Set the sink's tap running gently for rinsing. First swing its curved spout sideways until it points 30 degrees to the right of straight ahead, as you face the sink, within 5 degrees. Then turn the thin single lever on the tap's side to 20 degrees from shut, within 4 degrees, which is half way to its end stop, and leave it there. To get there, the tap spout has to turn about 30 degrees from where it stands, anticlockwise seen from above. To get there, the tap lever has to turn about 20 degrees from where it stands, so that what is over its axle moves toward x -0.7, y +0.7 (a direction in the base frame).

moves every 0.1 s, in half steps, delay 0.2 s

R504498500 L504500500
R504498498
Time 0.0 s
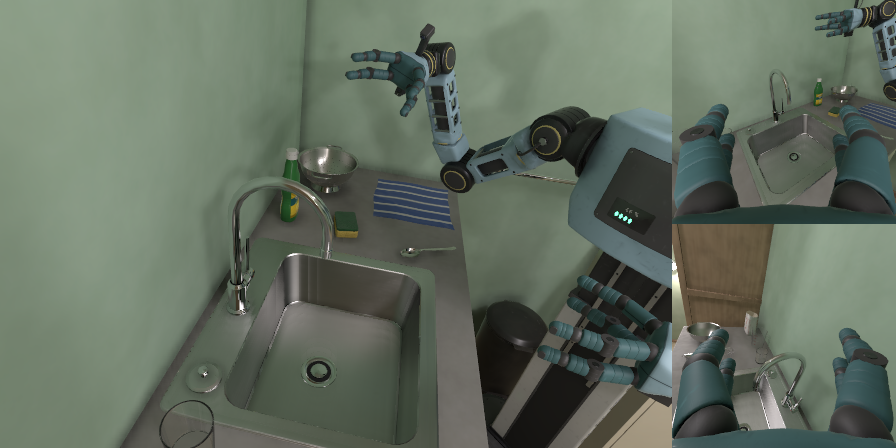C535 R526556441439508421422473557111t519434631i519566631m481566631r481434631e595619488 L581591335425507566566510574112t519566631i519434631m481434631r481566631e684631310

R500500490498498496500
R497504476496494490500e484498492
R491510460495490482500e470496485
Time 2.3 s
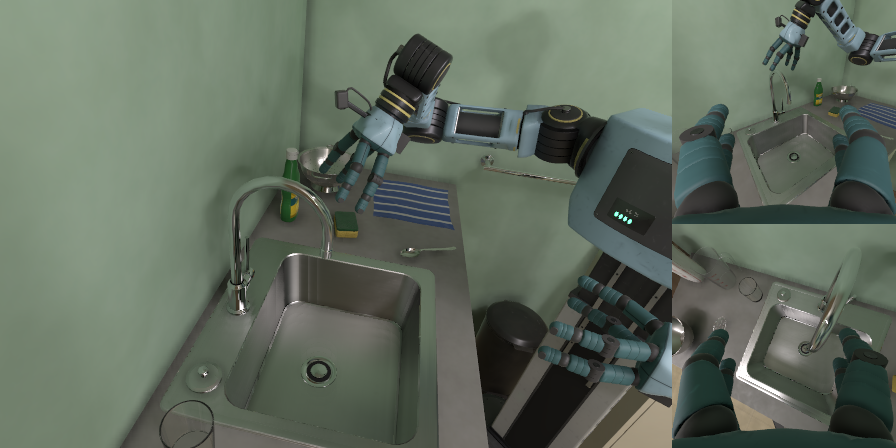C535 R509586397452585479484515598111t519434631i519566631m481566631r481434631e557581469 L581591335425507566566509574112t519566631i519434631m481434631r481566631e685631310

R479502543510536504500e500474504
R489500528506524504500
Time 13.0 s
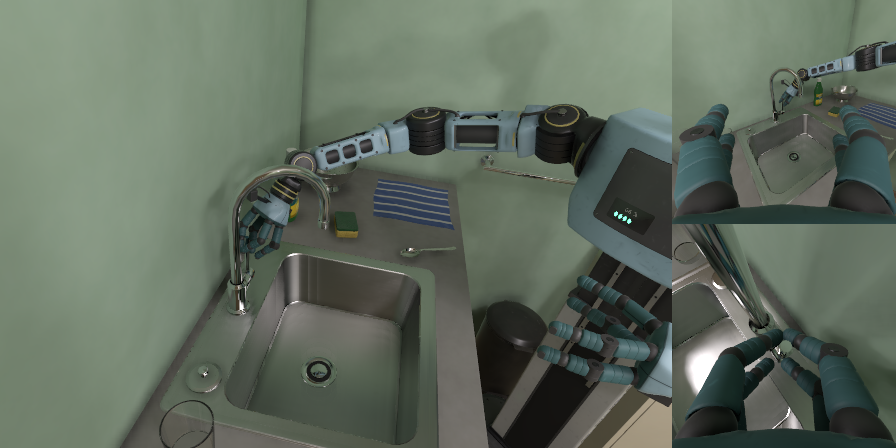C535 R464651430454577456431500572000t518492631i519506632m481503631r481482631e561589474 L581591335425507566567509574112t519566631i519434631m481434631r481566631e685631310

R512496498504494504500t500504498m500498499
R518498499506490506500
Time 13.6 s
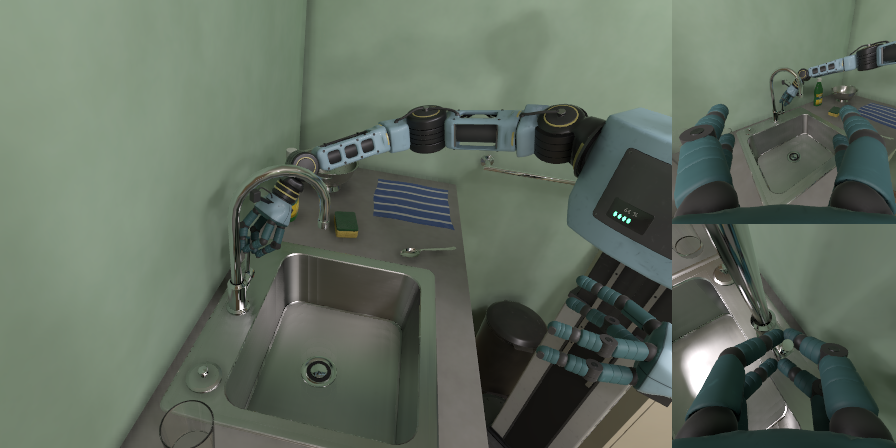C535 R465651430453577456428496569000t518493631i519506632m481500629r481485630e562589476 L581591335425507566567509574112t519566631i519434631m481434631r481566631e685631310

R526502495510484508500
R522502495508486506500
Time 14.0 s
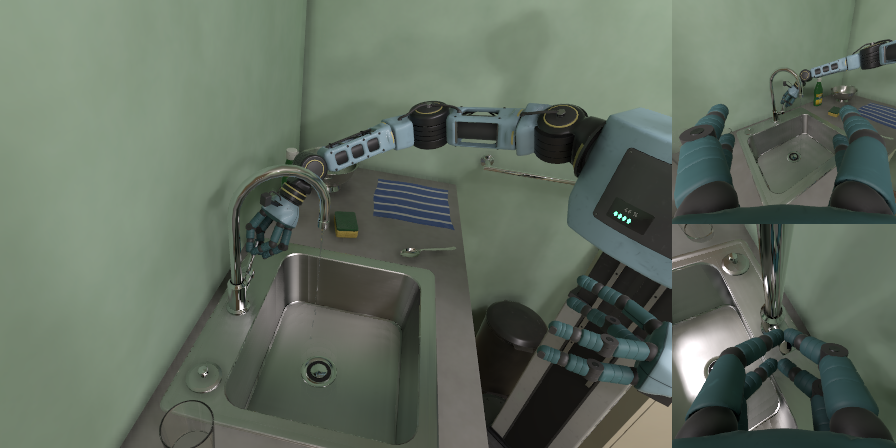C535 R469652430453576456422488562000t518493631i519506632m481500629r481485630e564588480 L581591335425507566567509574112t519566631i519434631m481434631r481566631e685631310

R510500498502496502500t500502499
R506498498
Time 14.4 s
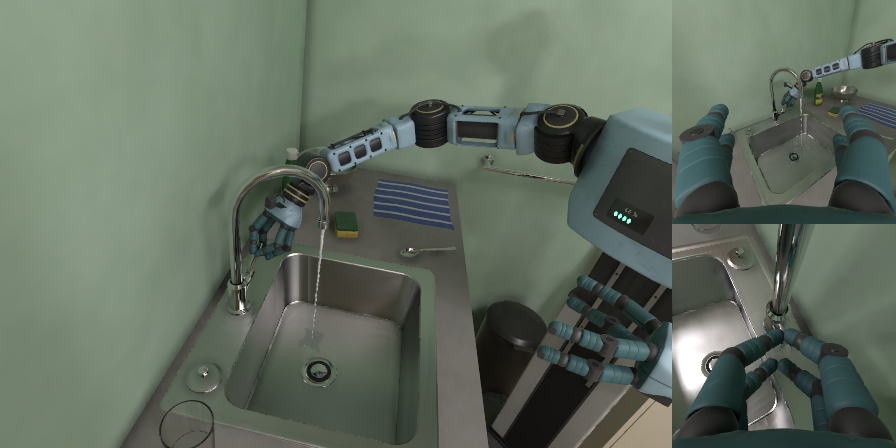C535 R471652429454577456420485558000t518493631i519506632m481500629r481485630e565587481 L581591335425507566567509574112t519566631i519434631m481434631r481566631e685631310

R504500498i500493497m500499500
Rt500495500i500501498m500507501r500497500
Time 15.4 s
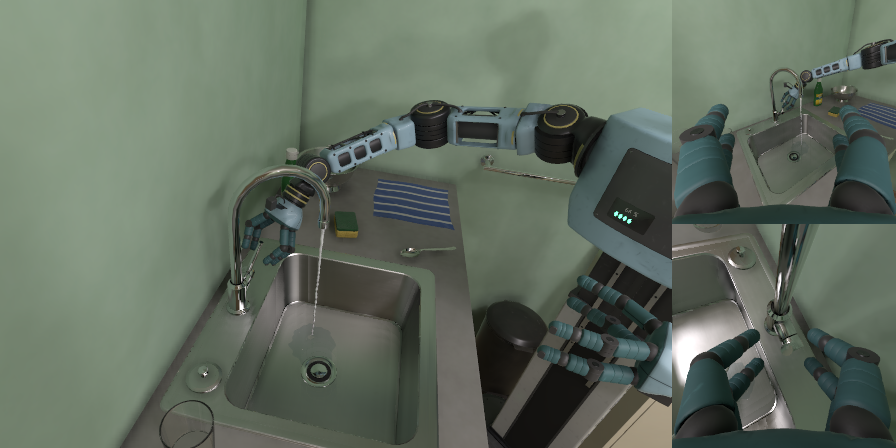C535 R471653429454577455420485557050t518467631i519533631m481532632r481468631e565588481 L581591335425507566567509574112t519566631i519434631m481434631r481566631e685631310

hold
R512490510
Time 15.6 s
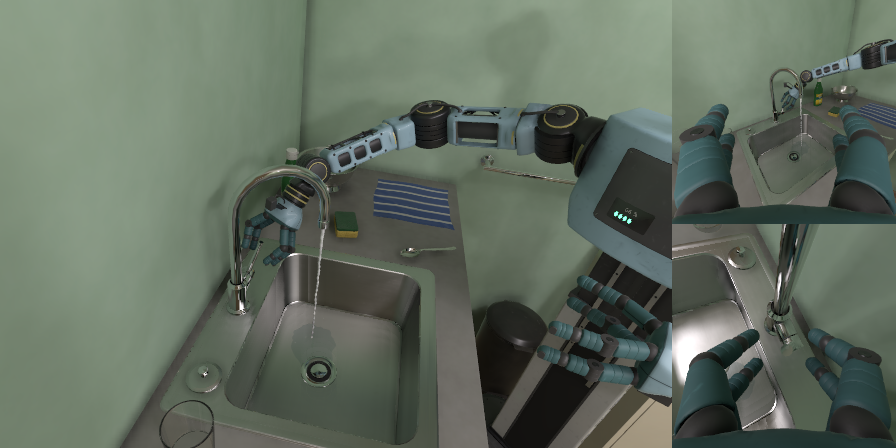C535 R471653429454577455420485557050t518467631i519533631m481533632r481467631e565588481 L581591335425507566567509574112t519566631i519434631m481434631r481566631e685631310

R521480525
R531474543
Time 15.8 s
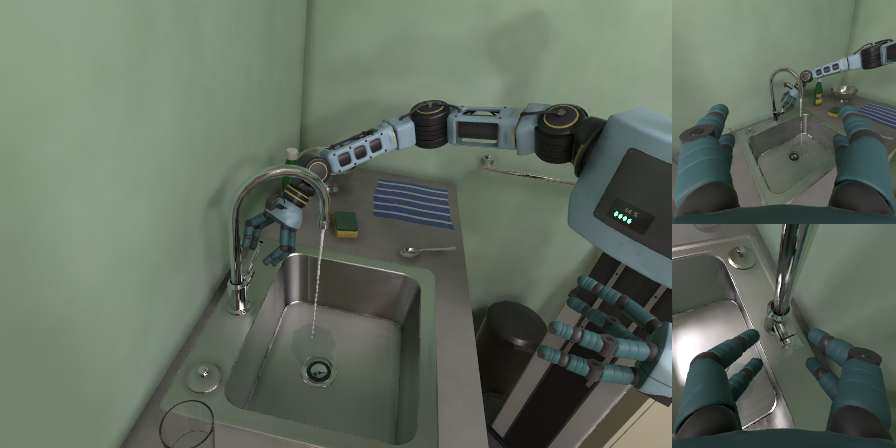C535 R471653429454577455420485557050t518467631i519533631m481533632r481467631e565588481 L581591335425507566567509574112t519566631i519434631m481434631r481566631e685631310

R532470559
R528460563
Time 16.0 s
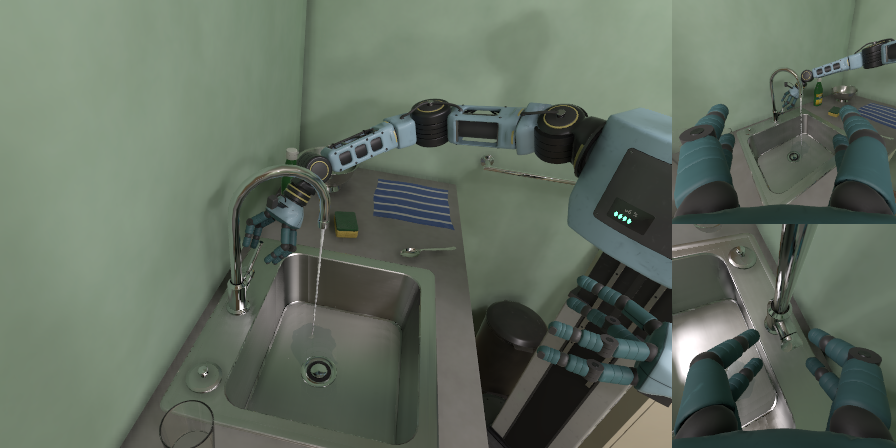C535 R472652430454577456420485557050t518467631i519533631m481533632r481467631e566587483 L581591335425507566567509574112t519566631i519434631m481434631r481566631e685631310

R520448561
R510432552
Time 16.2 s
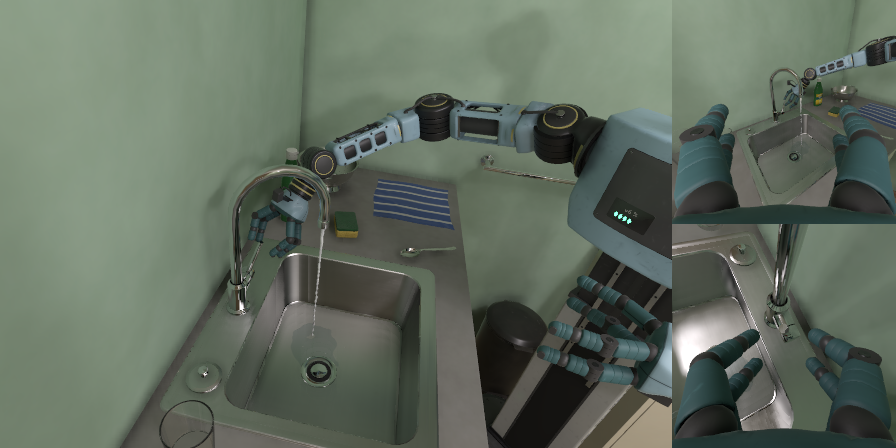C535 R474650435453577456420484558050t518467631i519533631m481533632r481467631e568584487 L581591335425507566567509574112t519566631i519434631m481434631r481566631e685631310

R503424542
R499432532
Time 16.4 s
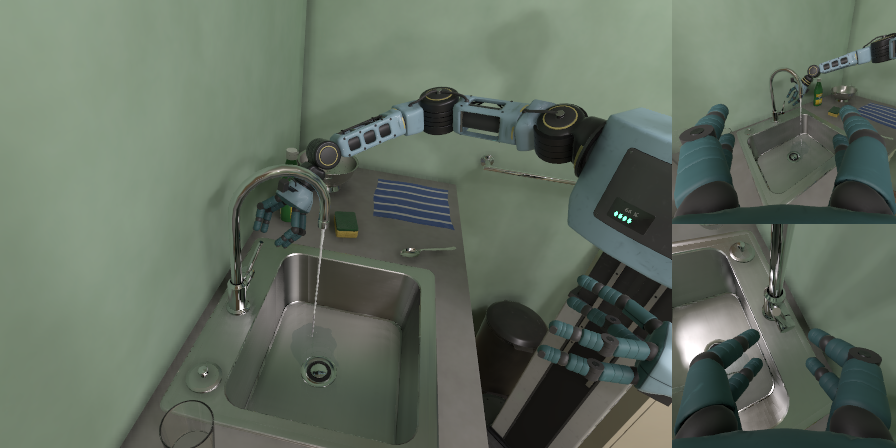C535 R476646440453577456420484557050t518467631i519533631m481533632r481467631e571581491 L581591335425507566567509574112t519566631i519434631m481434631r481566631e685631310

R497448524
R498470514
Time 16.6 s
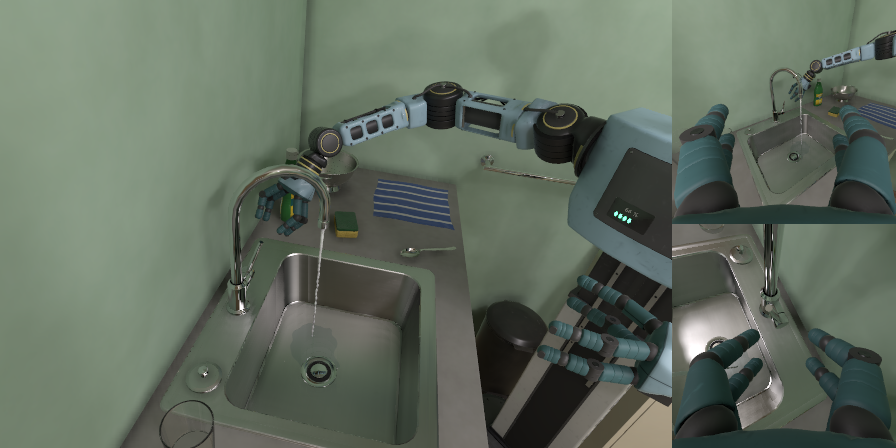C535 R477640444453577456420484557050t518467631i519533631m481533632r481467631e573579493 L581591335425507566567509574112t519566631i519434631m481434631r481566631e685631310

hold
hold
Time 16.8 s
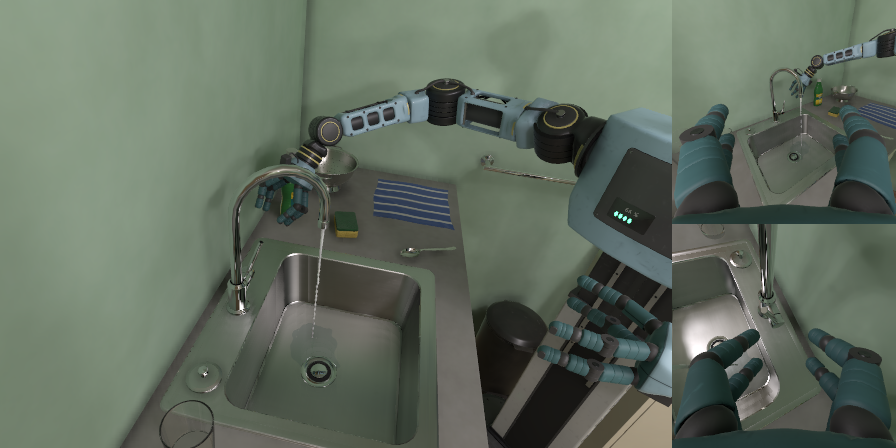C535 R476635446454577456420485557050t518467631i519533631m481533632r481467631e574577494 L581591335425507566567509574112t519566631i519434631m481434631r481566631e685631310

hold
hold
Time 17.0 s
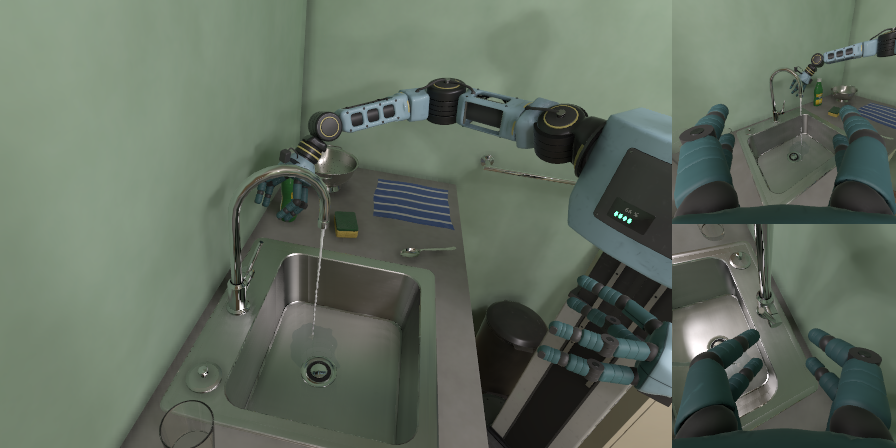C535 R476634447454577455420485557050t518467631i519533631m481533632r481467631e574577494 L581591335425507566567509574112t519566631i519434631m481434631r481566631e685631310

hold
hold
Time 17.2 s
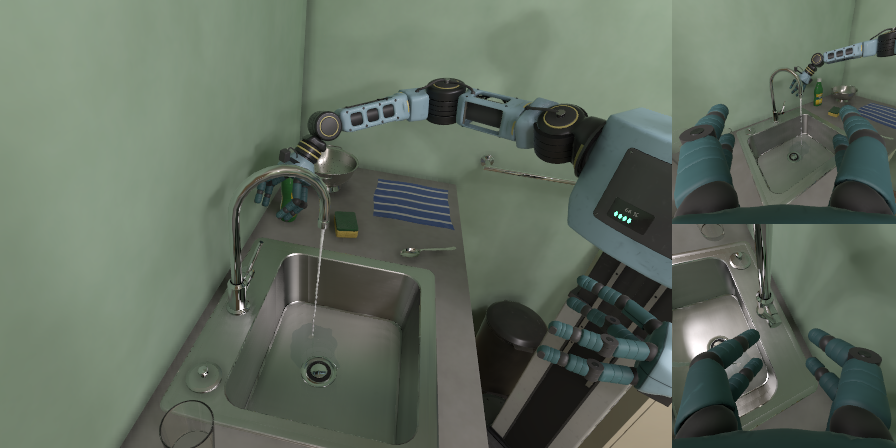C535 R476634447454577455419485557050t518467631i519533631m481533632r481467631e574577494 L581591335425507566567509574112t519566631i519434631m481434631r481566631e685631310

hold
hold
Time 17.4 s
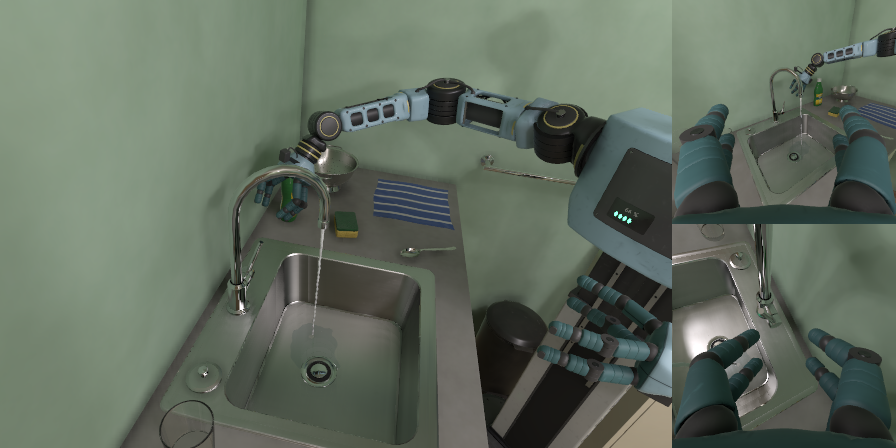C535 R476634447454577455420485557050t518467631i519533631m481533632r481467631e574577494 L581591335425507566567509574112t519566631i519434631m481434631r481566631e685631310

hold
hold
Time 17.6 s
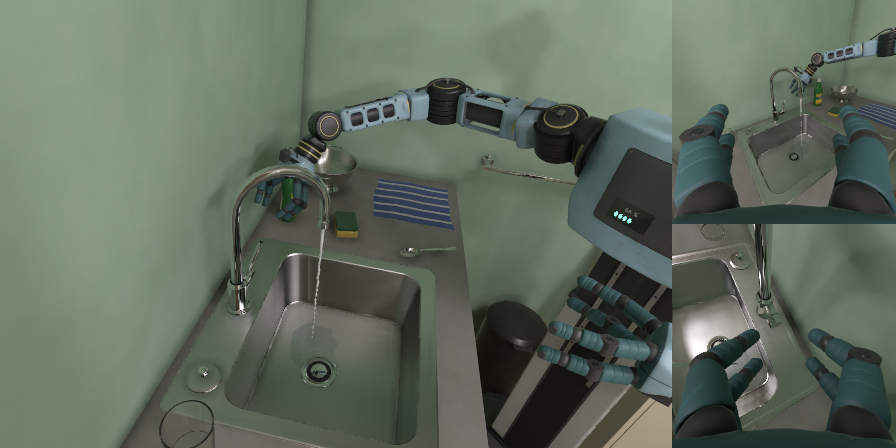C535 R476634447454577455420485557050t518467631i519533631m481533632r481467631e574577494 L581591335425507566567509574112t519566631i519434631m481434631r481566631e685631310

hold
hold
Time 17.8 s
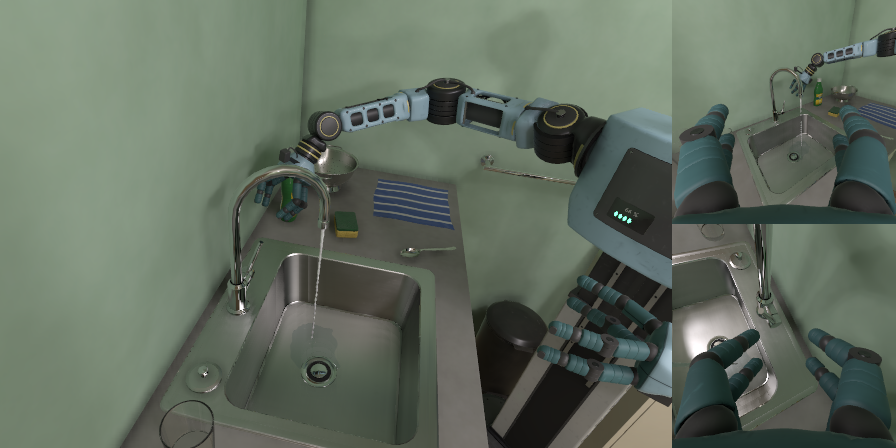C535 R476634447454577455420485557050t518467631i519533631m481533632r481467631e574577494 L581591335425507566567509574112t519566631i519434631m481434631r481566631e685631310

hold
hold
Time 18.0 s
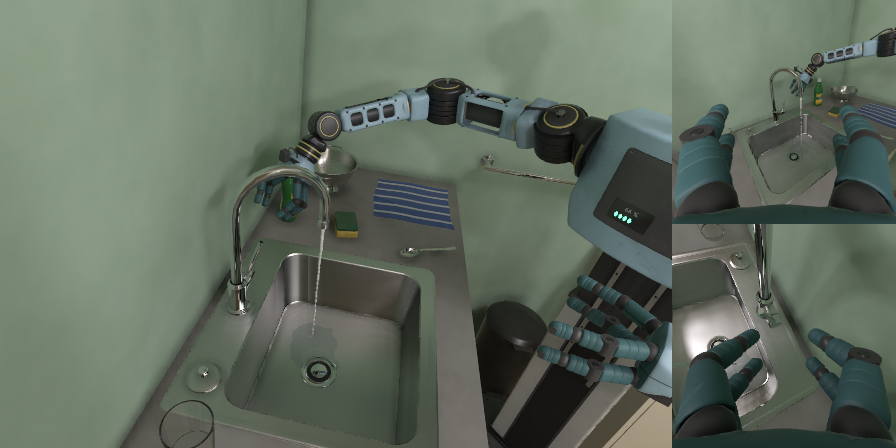C535 R476634447454577455420485557050t518467631i519533631m481533632r481467631e574577494 L581591335425507566567509574112t519566631i519434631m481434631r481566631e685631310

hold
hold
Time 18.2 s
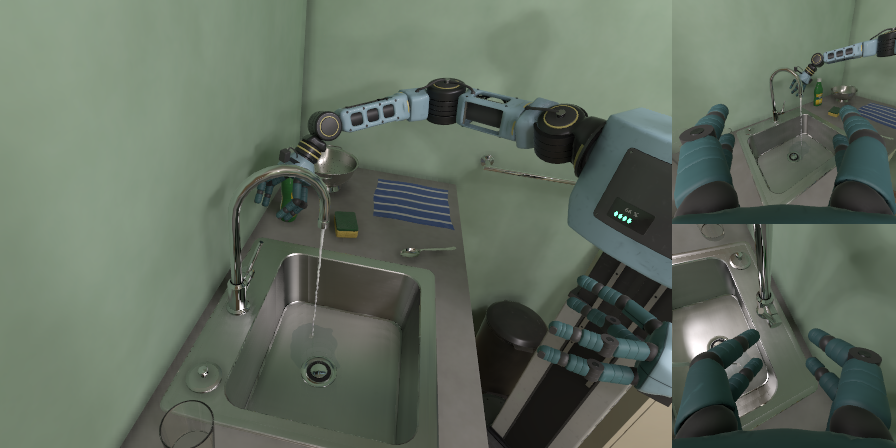C535 R476634447454577455420485557050t518467631i519533631m481533632r481467631e574577494 L581591335425507566567509574112t519566631i519434631m481434631r481566631e685631310

hold
hold
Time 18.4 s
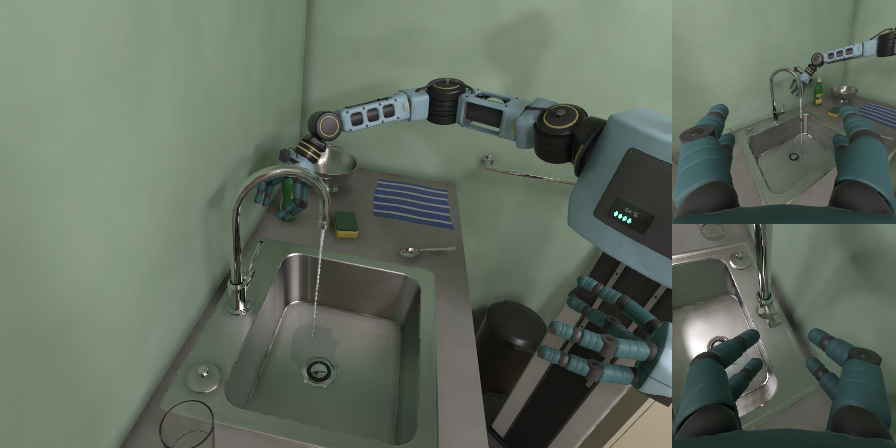C535 R476634447454577455420485557050t518467631i519533631m481533632r481467631e574577494 L581591335425507566567509574112t519566631i519434631m481434631r481566631e685631310

done
